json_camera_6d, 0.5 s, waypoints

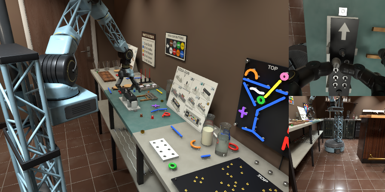R -134 -40 1578, 0 92 38, 92 -14 35, 12, tips 0 -19 157, 30 95 176, 0 15 160, -30 95 177. Base. Camera 1554, 0 -93 -37
{"arm": {"position": [-0.134, -0.040, 1.578], "rotation": [-0.381, -0.354, 0.854, 0.925, -0.142, 0.353], "gripper": 0.012, "thumb": [0.000, -0.019, 0.157], "index": [0.030, 0.095, 0.176], "middle": [0.000, 0.015, 0.160], "ring": [-0.030, 0.095, 0.177]}, "base": [0.000, 0.000, 0.000]}

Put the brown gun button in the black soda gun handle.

{"arm": {"position": [-0.134, -0.040, 1.578], "rotation": [-0.381, -0.354, 0.854, 0.925, -0.142, 0.353], "gripper": 0.017, "thumb": [0.000, -0.021, 0.158], "index": [0.030, 0.123, 0.158], "middle": [0.000, 0.019, 0.160], "ring": [-0.030, 0.123, 0.159]}, "base": [0.000, 0.000, 0.000]}
